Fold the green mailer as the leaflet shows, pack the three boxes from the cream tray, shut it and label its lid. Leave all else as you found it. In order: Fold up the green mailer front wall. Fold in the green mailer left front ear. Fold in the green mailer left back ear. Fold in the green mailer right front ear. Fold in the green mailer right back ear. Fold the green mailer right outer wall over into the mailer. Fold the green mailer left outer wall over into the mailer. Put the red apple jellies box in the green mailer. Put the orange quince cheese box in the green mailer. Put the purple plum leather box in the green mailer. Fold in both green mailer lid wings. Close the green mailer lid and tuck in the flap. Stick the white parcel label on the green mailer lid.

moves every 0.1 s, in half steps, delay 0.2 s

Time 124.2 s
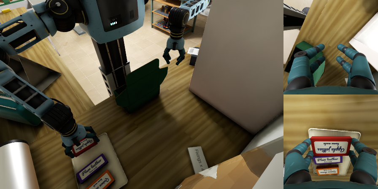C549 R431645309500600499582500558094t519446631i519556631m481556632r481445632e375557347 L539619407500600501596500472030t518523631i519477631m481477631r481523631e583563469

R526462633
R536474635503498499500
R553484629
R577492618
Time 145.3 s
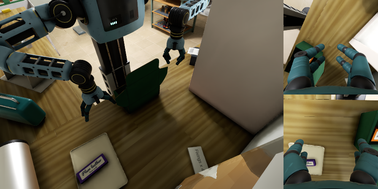C549 R445635344501600501578499562112t519427627i519573627m481573627r481427627e372552350 L539619407500600500596500472030t518523631i519477631m481477631r481523631e583563469

R482510378497498501500
R495514369
R504514363
R513514363498498499500
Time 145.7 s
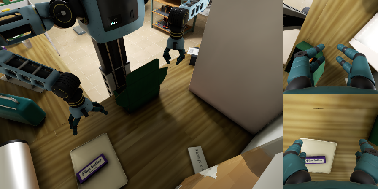C549 R437636327500600501578499562112t519425625i519575626m481575626r481425626e371548351 L539619407500600500596500472030t518523631i519477631m481477631r481523631e583563469

R517516362
R521516362497498501500e576594462
R522514388e573570465
R515508431e551540475
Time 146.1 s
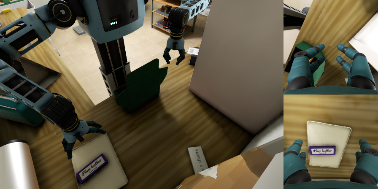C549 R437638307501600500577499563112t519425625i519575626m481575626r481425626e377562347 L539619407500600500596500472030t518523631i519477631m481477631r481523631e583563469

hold
hold
hold
hold
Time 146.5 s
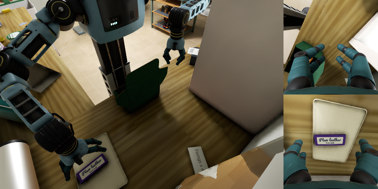C549 R440640289500600500577500564112t519425625i519575626m481575626r481425626e386571342 L539619407500600501596500472030t518523631i519477631m481477631r481523631e583563469

R501498503500500500500
hold
hold
hold
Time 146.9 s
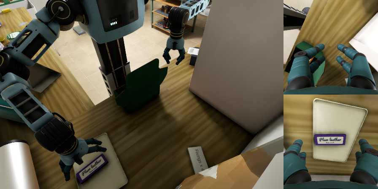C549 R440640289500600500577500564112t519425625i519575626m481575626r481425626e386571342 L539619407500600500596500472030t518523631i519477631m481477631r481523631e583563469

hold
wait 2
R500498504
R502498505
hold
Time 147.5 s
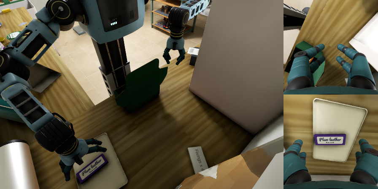C549 R440640289500600500577500564112t519425625i519575626m481575626r481425626e386571342 L539619407500600500596500472030t518523631i519477631m481477631r481523631e583563469

hold
hold
R499532497t500499500m500501500
R501566492500498500500
R501584492
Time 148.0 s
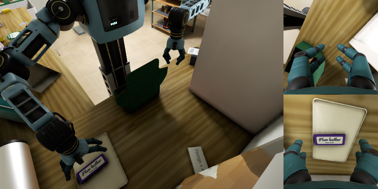C549 R440640289500600500577500564112t519425625i519575626m481575626r481425626e386571342 L539619407500600500596500472030t518523631i519477631m481477631r481523631e583563469

R502582494
R500568500
R499554502
R499534502
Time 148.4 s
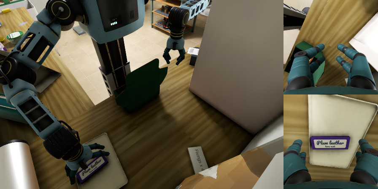C549 R441650288500600501576500564112t519424625i519575626m481576625r481425626e390576342 L539619407500600500596500472030t518523631i519477631m481477631r481523631e583563469

hold
hold
hold
hold
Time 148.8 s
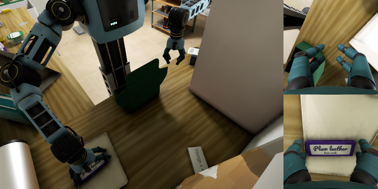C549 R441658288500600500576500565112t519424625i519575626m481576625r481425626e392579342 L539619407500600500596500472030t518523631i519477631m481477631r481523631e583563469

R498498504t500505503i500496503m500493504r500505503
hold
Rt500505503i500495503m500493504r500505503
Rt500505503i500494503m500494503r500505503
Rt500505503i500494503m500499500r500505503
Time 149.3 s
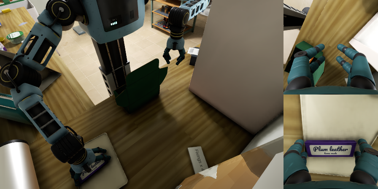C549 R440659288500600500576500565112t519428628i519573628m481572628r481428628e392579342 L539619407500600500596500472030t518523631i519477631m481477631r481523631e583563469

Rt500501501i500498501m500498501r500502501
Rt500504501i500494502m500492503r500507502
Rt500507502i500488504m500486505r500512504
Rt500508502i500487504m500485505r500513504
hold
Rt500507503
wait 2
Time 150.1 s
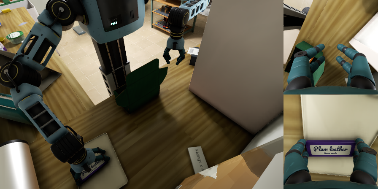C549 R440659288500600500576500565112t519431629i519568630m481568630r481431629e392579342 L539619407500600500596500472030t518523631i519477631m481477631r481523631e583563469

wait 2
R501474503
R501448507
R500426526
R496420552500502500500
R490424584500504500500
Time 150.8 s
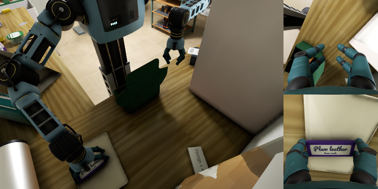C549 R441654288500600500576500565112t519431629i519568630m481568630r481431629e391578342 L539619407500600501596500472030t518523631i519477631m481477631r481523631e583563469

R485430611
R484442630503504499500
R484452640
R484466645503502499500
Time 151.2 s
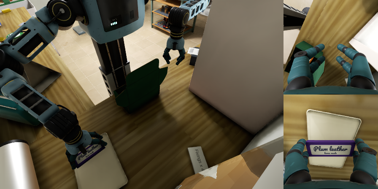C549 R439642301500600499578501563112t519431630i519568630m481568630r481431629e381568345 L539619407500600500596500472030t518523631i519477631m481477631r481523631e583563469

R487476648
R494484647
R509488644
R540492631
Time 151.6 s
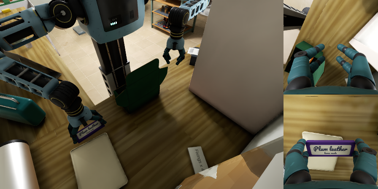C549 R437637323500600498578501562112t519431630i519568630m481568630r481431629e372552350 L539619407500600501596500472030t518523631i519477631m481477631r481523631e583563469

R574496616
R598498604
R609498598
R612496595
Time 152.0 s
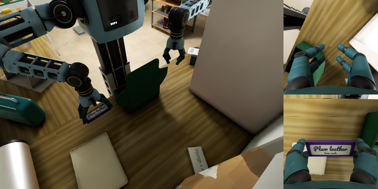C549 R442636342500600499578501562112t519431630i519568630m481568630r481431629e372551350 L539619407500600500596500472030t518523631i519477631m481477631r481523631e583563469

R612496597e611654487
R609496598e628638494
R608496600
R605498597
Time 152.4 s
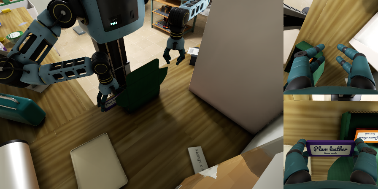C549 R462636359500600500578500562112t519431630i519568630m481568630r481431629e384578346 L539619407500600500596500472030t518523631i519477631m481477631r481523631e583563469

R602502593
R594512583
R583520572
R555516550
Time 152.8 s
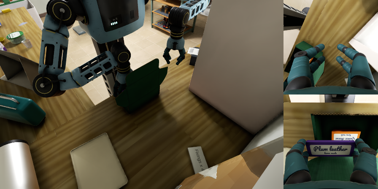C549 R477636372500600500578501562112t519431630i519568630m481568630r481431629e407596347 L539619407500600500596500472030t518523631i519477631m481477631r481523631e583563469

hold
hold
hold
hold
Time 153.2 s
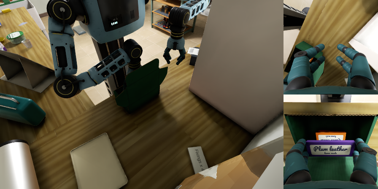C549 R489638382500600499578501562112t519431630i519568630m481568630r481431629e421602352 L539619407500600500596500472030t518523631i519477631m481477631r481523631e583563469

hold
hold
hold
R498502499
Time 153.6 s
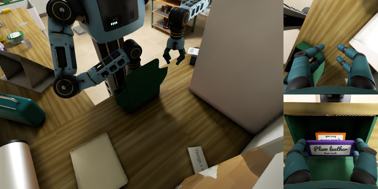C549 R488639382500600500578500562112t519431630i519568630m481568630r481431629e421602352 L539619407500600500596500472030t518523631i519477631m481477631r481523631e583563469

hold
hold
hold
hold
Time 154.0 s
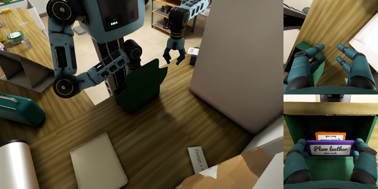C549 R489639382500600500578500562112t519431630i519568630m481568630r481431629e421602352 L539619407500600500596500472030t518523631i519477631m481477631r481523631e583563469

R497522501
R497544501
R497556501r500513504
R497554501
R497546501
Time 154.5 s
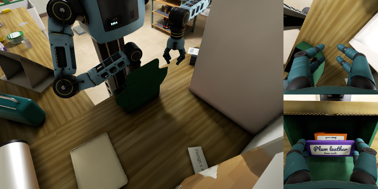C549 R489643382500600500578500562112t519431630i519568630m481568630r481431629e420603352 L539619407500600500596500472030t518523631i519477631m481477631r481523631e583563469

R497538501
R497524501
R497512501
hold
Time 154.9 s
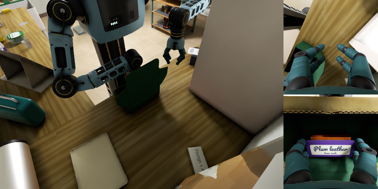C549 R488650382500600500578500562112t519431630i519568630m481568630r481431629e418604353 L539619407500600500596500472030t518523631i519477631m481477631r481523631e583563469

hold
Rt500505502i500492503m500490504r500510504
Rt500502500i500497501m500497501r500503501
Rt500499499i500501499m500501499r500499499
Rt500497498i500503498m500503498r500497498
Rt500495497i500504497m500504497r500496497
Rt500496498i500503498m500503498
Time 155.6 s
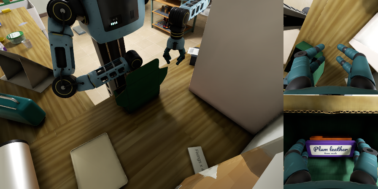C549 R488652382500600500578500562112t519430628i519570629m481570629r481430628e417604354 L539619407500600500596500472030t518523631i519477631m481477631r481523631e583563469

Rm500503498r500499499
Ri500502500r500499500
Ri500502500m500502499r500499500
R499490502
R497478501r500499500
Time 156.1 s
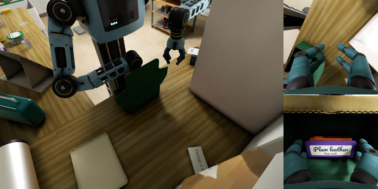C549 R488652382500600500578500562112t519425626i519574626m481574626r481426626e417604354 L539619407500600500596500472030t518523631i519477631m481477631r481523631e583563469

R497452501
R496426498t500501500i500498500m500499500
R494414498500498500500i500499500r500501500
R493416497500494500500t500503502i500497502m500497502r500504502
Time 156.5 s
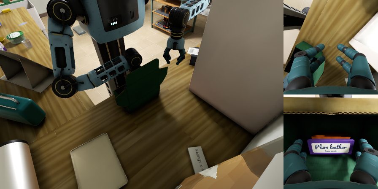C549 R488647382500600500578500562112t519425626i519575626m481575626r481425626e418604353 L539619407500600500596500472030t518523631i519477631m481477631r481523631e583563469

R490438498499488502500t500502501i500494503m500497502r500505502
R489460500499484502500t500502502i500496503m500498502
R488478502499480502500t500504502i500497502m500497502r500503502
R488486502500478500500i500496502m500496502
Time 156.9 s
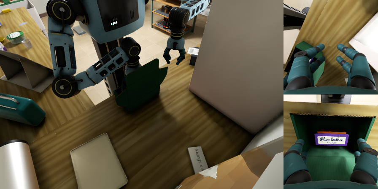C549 R488636381501600500576500564112t519428627i519572628m481572627r481428627e420602351 L539619407500600500596500472030t518523631i519477631m481477631r481523631e583563469

R486488503500478500500t500504503m500495503
R488490504500480500500t500503502r500503502
R490494503500486500500t500501500i500499500m500500501r500501501
Rt500504502i500493503m500494503r500507503
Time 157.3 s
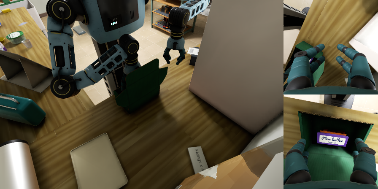C549 R486632381500600500567500574112t519432630i519567630m481568630r481431629e420600349 L539619407500600500596500472030t518523631i519477631m481477631r481523631e583563469

Rt500501500i500500501m500499500r500502501
Ri500501500m500499500
hold
Rt500499500
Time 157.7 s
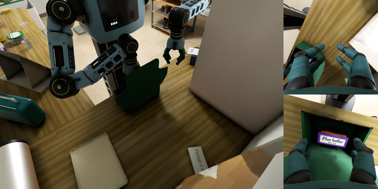C549 R485632381500600500564500577112t519435631i519565632m481565631r481435631e420600349 L539619407500600500596500472030t518523631i519477631m481477631r481523631e583563469

B497500500
B487500500
B472500499
B457499499
B447499499
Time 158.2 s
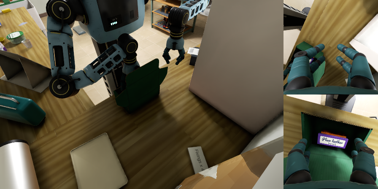C549 R484632383500600500564500577112t519434631i519566631m481566631r481434631e419600350 L538620409500600501596500472030t518523631i519477631m481477631r481523631e582563471

B440499499
B438499499
B439499499
B445499499
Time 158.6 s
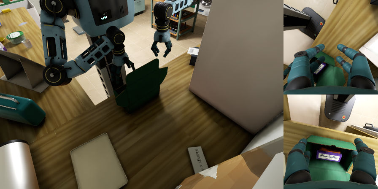C549 R468632402500600499564500577112t519434631i519566631m481566631r481434631e405600366 L522619428500600500596500471030t518523631i519477631m481477631r481523631e570563487

B455499499
B468499499
B482500500
hold
